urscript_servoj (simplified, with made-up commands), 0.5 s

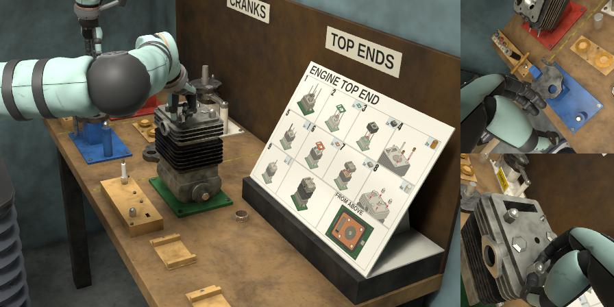R joints 92 61 -80 106 87 -62 61, 544 -109 991, 0 -1 -100, 87 50 -1, 3, tips 15 27 90, 15 50 91, 5 37 57. L joints 119 73 -104 112 -107 104 -67, 455 230 1047, -1 -42 -91, 0 -91 42, 32, tips 13 -16 105, 20 -61 105, 5 -62 105. Torso joints 239. Base. Camera 96 -1165 1477, 42 79 -44, 89 -46 2
right: servoj([1.6040, 1.0666, -1.3955, 1.8564, 1.5227, -1.0815, 1.0612])
right: rq_move(244)
right: set_thumb([0.015, 0.027, 0.090])
right: set_index([0.015, 0.050, 0.091])
right: set_middle([0.005, 0.037, 0.057])
left: servoj([2.0785, 1.2800, -1.8097, 1.9495, -1.8614, 1.8150, -1.1680])
left: rq_move(152)
left: set_thumb([0.013, -0.016, 0.105])
left: set_index([0.020, -0.061, 0.105])
left: set_middle([0.005, -0.062, 0.105])
set_torso([0.239])
set_base([0.000, 0.000, 0.0000])

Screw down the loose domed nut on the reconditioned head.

right: servoj([1.8684, 0.7999, -1.6495, 1.7839, 1.7508, -1.8126, 2.5724])
right: rq_move(255)
right: set_thumb([0.015, 0.035, 0.087])
right: set_index([0.017, 0.041, 0.086])
right: set_middle([0.005, 0.037, 0.053])
left: set_thumb([0.012, -0.016, 0.105])
left: set_index([0.020, -0.061, 0.106])
set_base([0.000, 0.000, -0.0004])
